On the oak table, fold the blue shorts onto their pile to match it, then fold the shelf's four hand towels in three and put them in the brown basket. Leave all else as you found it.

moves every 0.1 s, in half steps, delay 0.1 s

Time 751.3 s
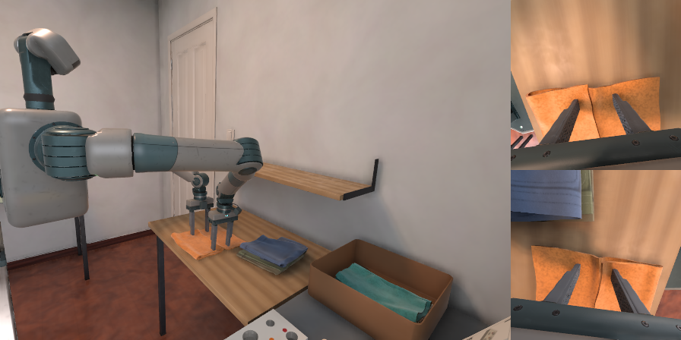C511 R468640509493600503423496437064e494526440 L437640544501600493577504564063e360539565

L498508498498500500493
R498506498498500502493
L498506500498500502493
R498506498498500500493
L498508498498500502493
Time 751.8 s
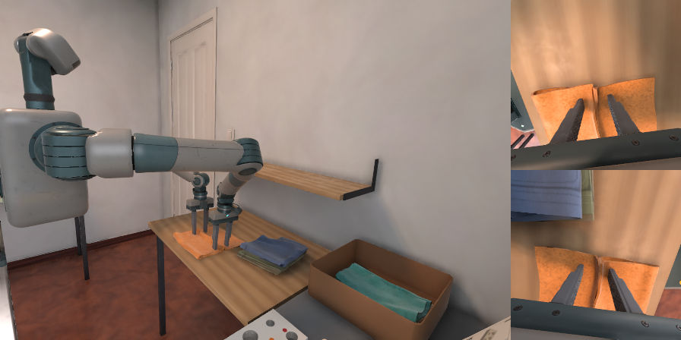C511 R468640509492600502423495437044e494526440 L437640544500600492577505564049e360539565

R498508498498500502493
L498508498500500502493
R498506498498500502493
L498508498498500502493
R498508498498498502493
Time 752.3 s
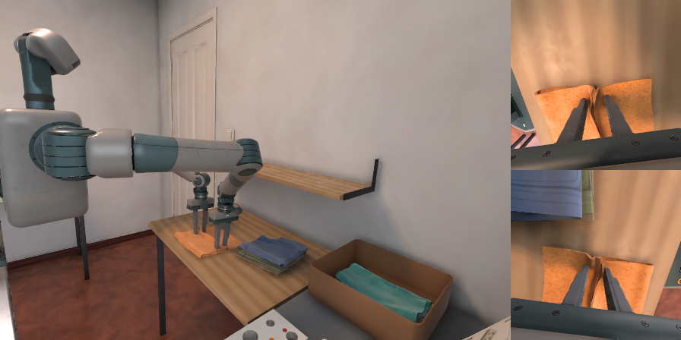C511 R468640509491600501423494437031e493527440 L437640544499600491577506564030e361539564

L498508500498500502493
R498506496498500502493
L498508500498500502493
R500508496498500502493
L498508500498500502493
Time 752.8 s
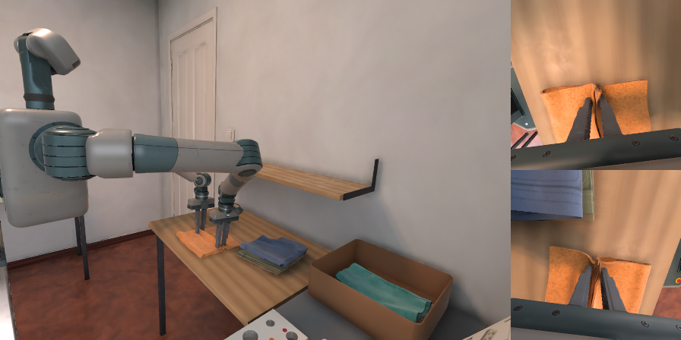C511 R468640509490599500423492437014e493527440 L437640544497599489577509564018e362540564

R500508496498500502495
R500506498498500502500 L498508500498500502495
R500506496498500502496
R500508496
hold
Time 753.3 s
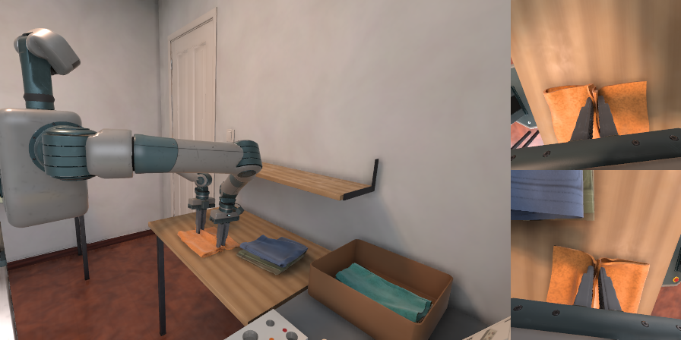C511 R468640510488599499423490436011e493528440 L437640544496599488577511563011e362540563

L496508500500500500496
R500506496498500500496 L496508500500500500504
R500506496498500500504 L498510500500500500504
R500508496498500500504
hold
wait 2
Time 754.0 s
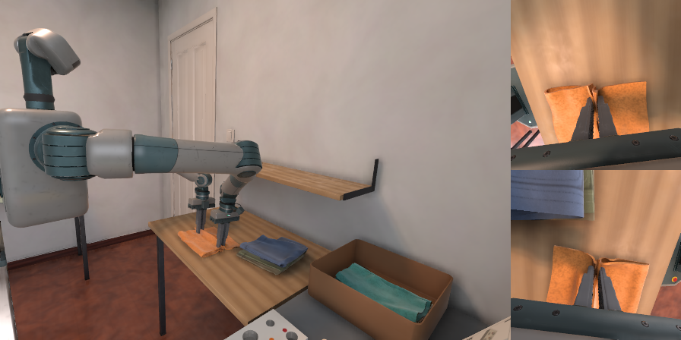C511 R468640510487599499424489436010e493528440 L437640544496599488577511563009e362540563

hold
R500496496502502498500 L498498500504500498500
R500484496504502496500 L498486500506500496500
R500470496506502494500 L496474500506500494500
R500458494505500492500 L496462500507500491500
R498448494507500489504 L496450500507500491504
R496442494507500489500 L498442500509502491500
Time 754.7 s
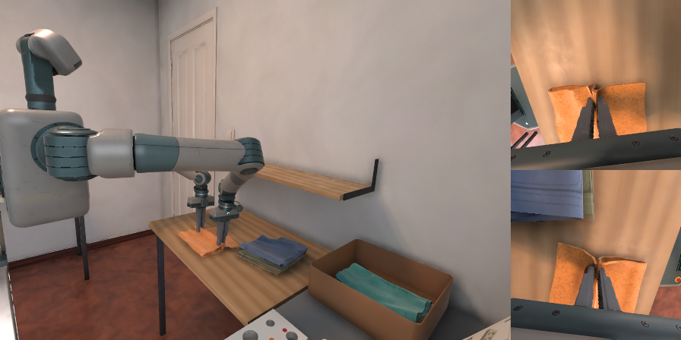C511 R468637509490599502423493437009e494524438 L437637544499600491577507564008e360537565

R494436494507502489500e503444490 L498436500511502491500
R493430492509502487500 L498428500513502491500
R493426492509502487500 L496424498513500491500e491442509
R491422491509500487500 L496420498513500491500
R491422493509500487500 L496420496513498491500
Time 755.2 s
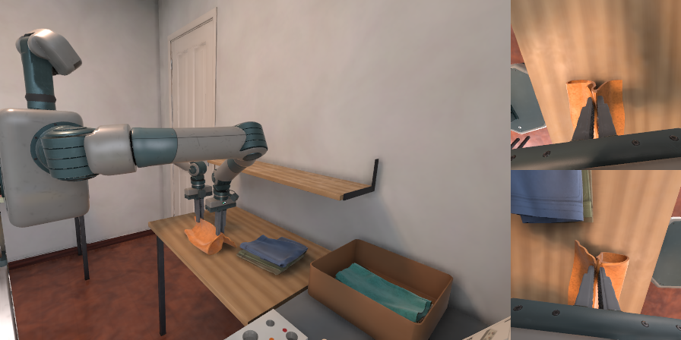C511 R467623508498600508422504437009e496512435 L437623544506600499577496563008e356528568

R491422493511498487500 L494422494513498491500
R491422493511496487500 L489422493513496489500
R491420491511494489500 L487420489513496489500
R491420491511494489500e496446476 L483418487513494489500
R493422490511494489500 L483422485511494489500e482444501
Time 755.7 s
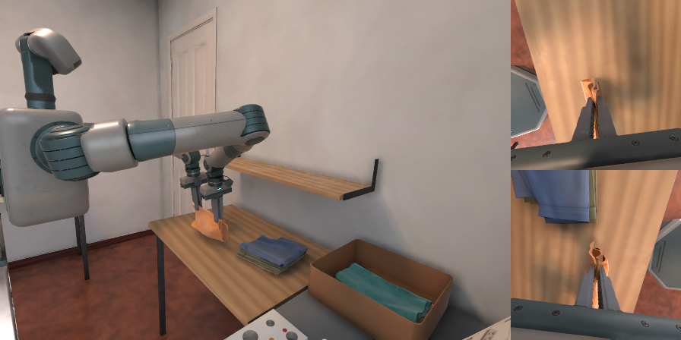C511 R465607507506598516424515437009e496501430 L436607543513599508575485564008e352516570

R493444492507496491500 L487444489509496491500e486458501
Le498482498
R498490498 L496490498502500500500
hold
R500498500502500498500
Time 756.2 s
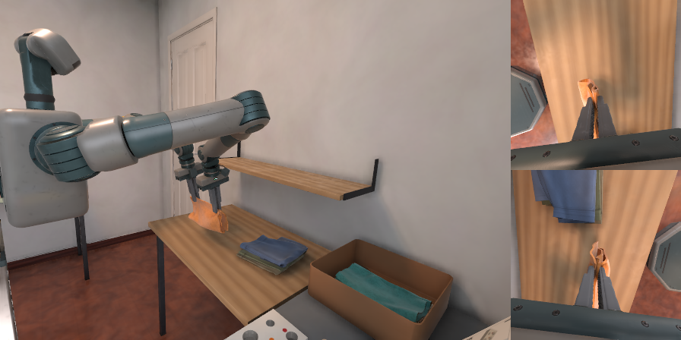C511 R464596506511597521427522436009e495493426 L434597541518597514573477564008e349508570

hold
hold
L498498498
hold
hold
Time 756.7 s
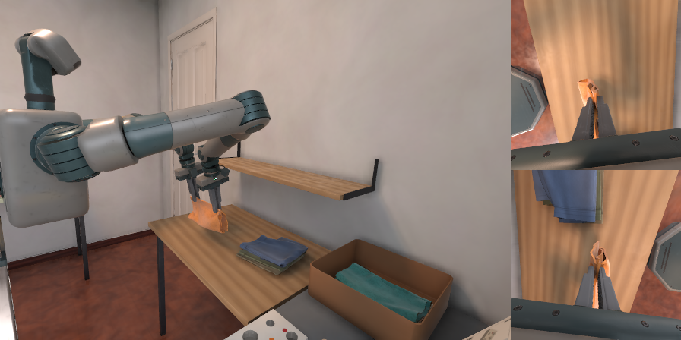C511 R464596506511597522427523436009e495493426 L434597541518597514573478564008e349508570

hold
hold
hold
hold
hold
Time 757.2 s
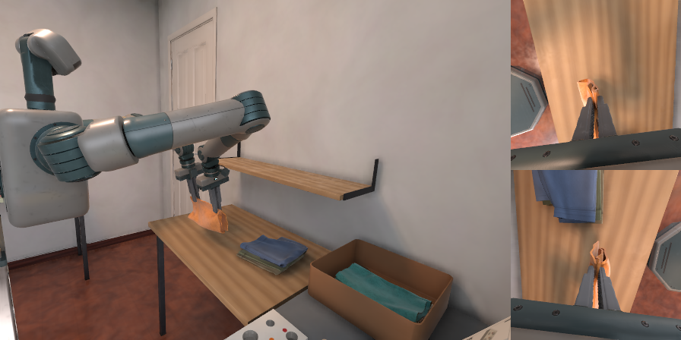C511 R465596506511597522427523436009e495493426 L434597541518597514573478564008e350508570

hold
hold
hold
hold
hold
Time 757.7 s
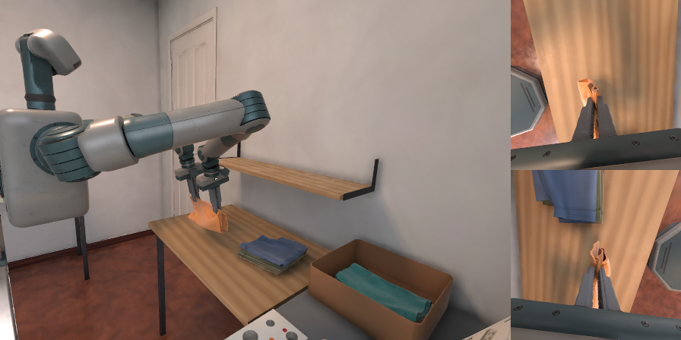C511 R465596506511597522427523436009e495493426 L434597541518597514573478564008e350508570

hold
hold
hold
hold
hold
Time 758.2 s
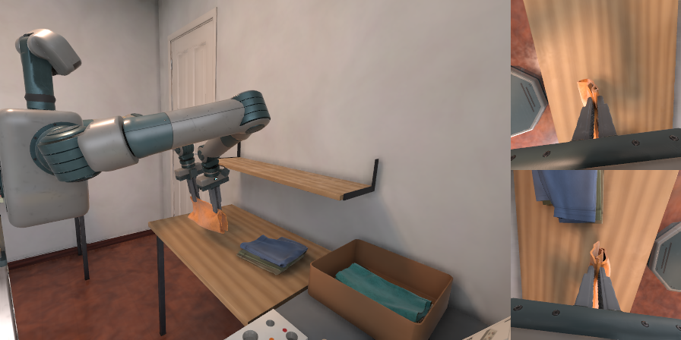C511 R465596506511597522427523436009e495493426 L434597541518597514573478564008e350508570

hold
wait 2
R499478486502498496500 L495476484504498496500
R500456476505496492500 L494456470508496493500
R500438466509494489500 L493438458511494491500
R499434462509494489500 L493432454511492491500
